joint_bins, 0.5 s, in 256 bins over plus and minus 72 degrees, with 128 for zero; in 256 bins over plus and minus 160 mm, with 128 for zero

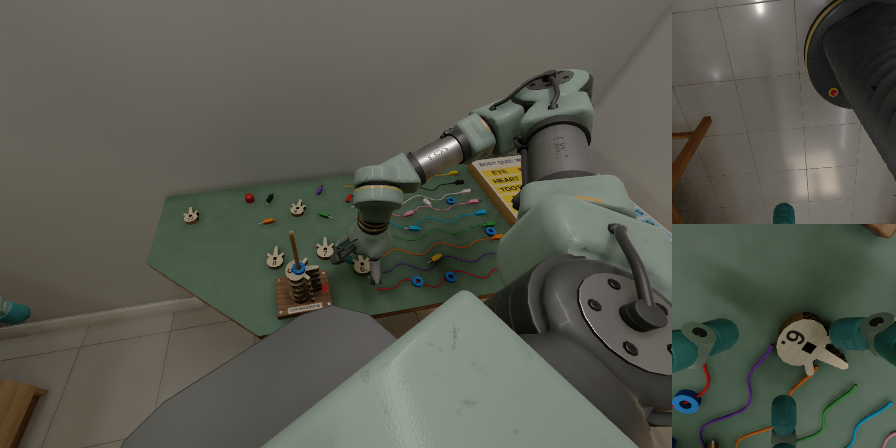R joints 95 63 -122 136 -133 83 -104, 322 -288 49, 0 0 -100, 91 -40 0, 63, tips 0 -39 141, 34 20 141, -34 20 141. L joints 125 54 -94 125 -101 120 -58, 348 240 340, 0 0 -100, 0 -100 0, 142, tips 0 82 147, 71 -41 147, -71 -41 147. Torso joints 327. Base. Head -34 50. Camera 88 -44 597, 53 -36 -77, -56 -83 0

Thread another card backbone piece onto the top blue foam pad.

120 125 125 123 121 121 134 104 128 130 126 125 127 124 131 127 124 128 128 128 128 128 128 128 255 128 128 128 128 128 128 128 128 128 129 128 128 128 128 128
